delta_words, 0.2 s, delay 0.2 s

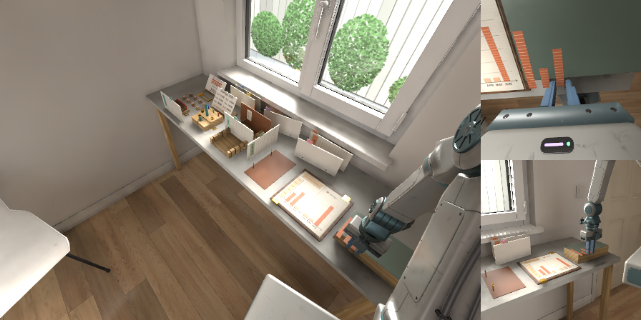R 368 719 264, -1 100 0, 67 0 -74, 19. Base. Camera 1540, 0 74 67, 100 0 0

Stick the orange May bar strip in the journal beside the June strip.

R down 4 tipaway 0
